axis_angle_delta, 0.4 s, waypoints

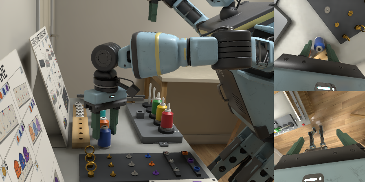R 406 -148 336, 0 0 -100, 0 -100 0, 110. L 582 450 44, 0 0 -100, 75 66 0, 48. Base. Camera 573 1288 383, -8 -96 -25, -100 7 7

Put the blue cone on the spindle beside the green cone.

right position: 0.0 0.0 0.0
left position: 0.0 0.0 -0.5
base: 0.0 0.0 0.0
